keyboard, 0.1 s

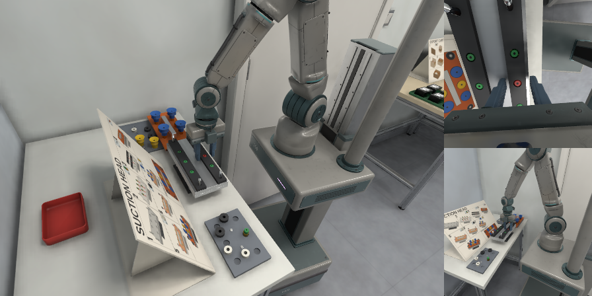R -20 541 629, 0 100 0, 88 0 48, 42. Base. Camera 621, 4 63 78, 100 -7 0

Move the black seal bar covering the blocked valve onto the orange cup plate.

> a1 f1 w1 x40
